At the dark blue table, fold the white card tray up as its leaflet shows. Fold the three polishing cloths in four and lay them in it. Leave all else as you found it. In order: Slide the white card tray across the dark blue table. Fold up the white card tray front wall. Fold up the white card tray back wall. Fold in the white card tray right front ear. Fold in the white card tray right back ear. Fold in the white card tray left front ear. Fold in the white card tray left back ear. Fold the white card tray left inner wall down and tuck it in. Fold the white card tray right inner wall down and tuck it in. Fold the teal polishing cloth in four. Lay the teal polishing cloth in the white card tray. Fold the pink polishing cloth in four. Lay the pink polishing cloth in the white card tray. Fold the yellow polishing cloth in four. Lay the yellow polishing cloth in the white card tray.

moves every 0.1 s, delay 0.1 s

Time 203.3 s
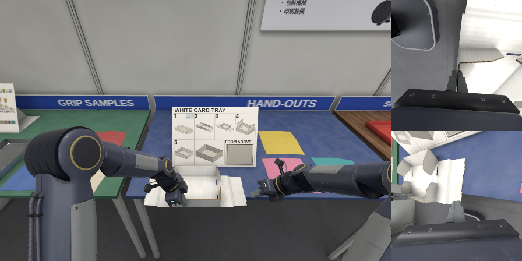C537 R556666357446580526584551517000e591558292 L489671353534594500501500600002e442557309

R500527502498499505500
R499525502498499505500
R499524501499498505500
R498521501499499504500
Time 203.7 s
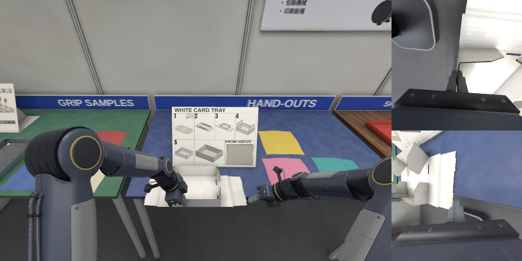C537 R556677359440577522580558516000e596569299 L489671353534594500501500600002e441557309

R495518501
R489513500500500501500e498511511
R486509500
R490504499
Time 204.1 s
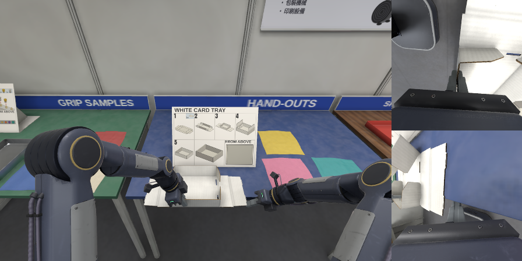C537 R554686359436574521577562516000e598577304 L489671353534594500501500600002e441557309

hold
hold
hold
R498498499
R496498499
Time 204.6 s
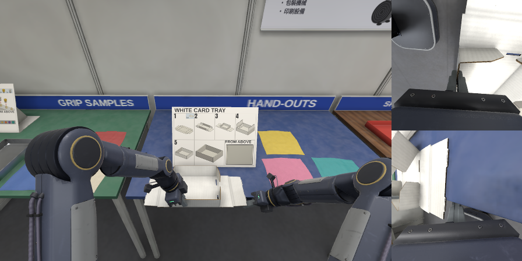C537 R552687359436574521577562516000e598577305 L489671353534594500501500600002e441557309

R495497499
R495496499499499501500
R496495499
R498494499500500500500
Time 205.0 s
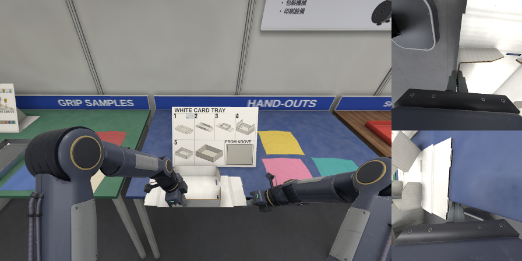C537 R550686359436574520577562516000e597577305 L489671353534594500501500600002e441557309

R498493499
R498493499
R498493499
R498494499
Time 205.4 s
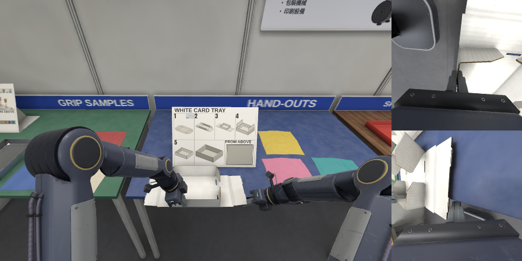C537 R550684359436574520577562516000e596575304 L489671353534594500501500600002e441557309

R498494499
R498493500
R498493500
R498494499 L500500499
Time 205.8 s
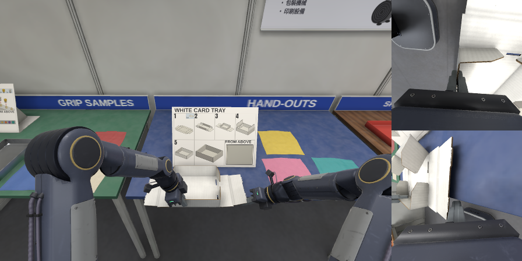C537 R549681359436574520577562516000e596573304 L489671353534594500501500600002e441557309

R498494499
R498493499
R498493499
R498494499
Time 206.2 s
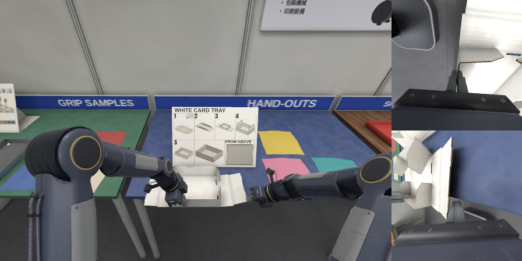C537 R549679359436574520577562516000e595571303 L489671353534594500501500600002e441557309

R498494499
R497494499
R497493499
R497493499
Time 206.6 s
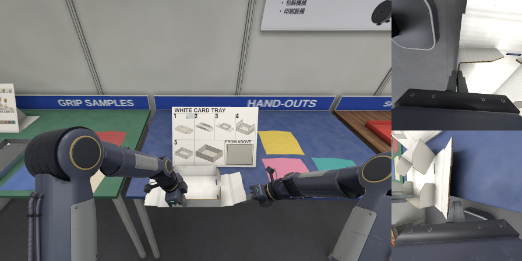C537 R548676359436574520577562516000e594569302 L489671353535594500501500600002e441557309

R497493500
R497494500
R497494499
R497494499
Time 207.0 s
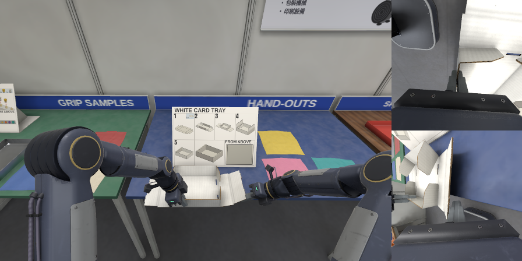C537 R547674359436574520577562516000e593568301 L489671353535594500501500600002e441557309

R497494499
R497494499
R497494499
R496494499
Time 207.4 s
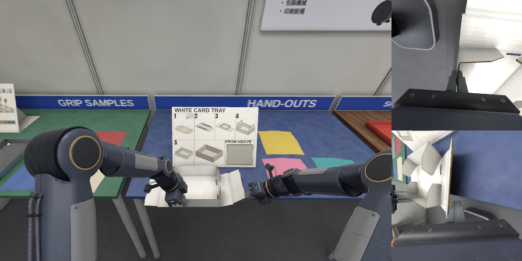C537 R546672359436574520577562516000e592566300 L489671353535594500501500600002e441557309

R496494499
R496494499
R496494499
R496494499
